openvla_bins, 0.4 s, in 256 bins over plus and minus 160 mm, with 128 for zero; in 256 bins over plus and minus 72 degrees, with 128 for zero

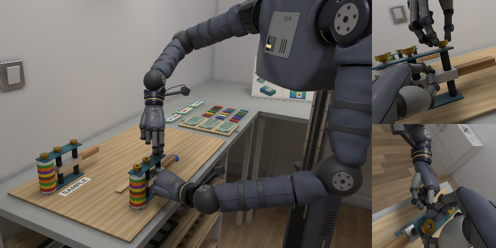R -90 78 1003, -5 94 35, 7 35 -93, 28, tips 14 25 124, 24 68 125, 7 69 125, -10 40 65, -22 39 57. L -67 200 981, -27 45 86, 75 65 -11, 0, tips 33 -78 94, 29 -110 121, 6 -40 64, -10 -37 59, -22 -38 54. Camera 1423, 4 -94 -35

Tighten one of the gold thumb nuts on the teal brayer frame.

128 128 128 131 62 104 75 128 128 128 128 128 128 128 128 128 128 128 128 129 128 130 128 128 128 128 128 128 0 128 128 128 128 128 128 128 128 128 128 128 128 128 128 128
